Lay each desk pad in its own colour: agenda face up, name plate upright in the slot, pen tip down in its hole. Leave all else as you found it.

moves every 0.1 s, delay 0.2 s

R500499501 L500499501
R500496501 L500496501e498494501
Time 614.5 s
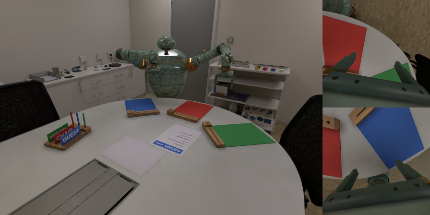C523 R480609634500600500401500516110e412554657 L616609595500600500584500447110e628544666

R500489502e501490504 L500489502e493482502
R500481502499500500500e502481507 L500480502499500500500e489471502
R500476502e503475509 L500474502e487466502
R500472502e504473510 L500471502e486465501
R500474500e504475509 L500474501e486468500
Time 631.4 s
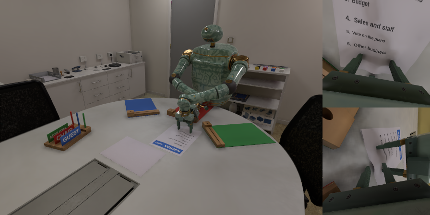C523 R541653529457564436464423447034e525598619 L537658518508599511417500556078e602586526

hold
hold
R497499497
R494499494
R493500493
R494500492
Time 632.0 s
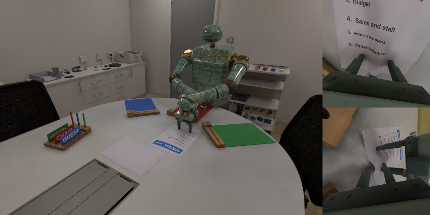C523 R540653528457564436464423447034e525598619 L537658518508599511417500556071e602586526

R495499492
R497499493 L501500501
R498500496 L501495501
R499500499 L501489500
L500482500
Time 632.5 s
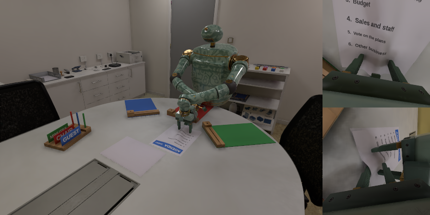C523 R537653524457564436464423447034e527597618 L537658518508599511417500556071e602586526

R500499501500500500466 L501477500
L508467497e510480488
R500498501 L517458491
R501495500 L533461482
R501492500 L548468475
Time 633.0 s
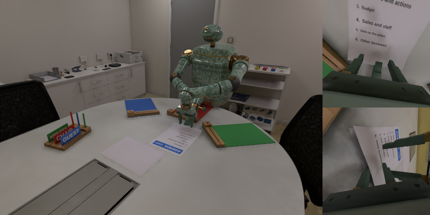C523 R537653524457564436464423447029e526596618 L541643516508599511417500557071e608577520

R501489500 L557474475
R500485501e494492499 L561478482
R500480501e492489498 L563483496
R500475501e492489499 L563488510
R500473500e493489499 L559492518
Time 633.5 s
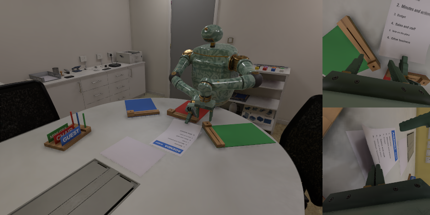C523 R537646524457564436464423447002e524593617 L571629506507599511417500556071e638570511

R500474500 L551495520
R500478500 L538497517
R500484500 L525498512
R499491500 L513499507
hold
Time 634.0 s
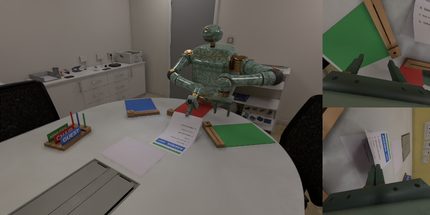C523 R537634524457564436464423447002e521588617 L595626515507599511417500556071e662567514

hold
L500500500
R500498501
R498491503
R493482506
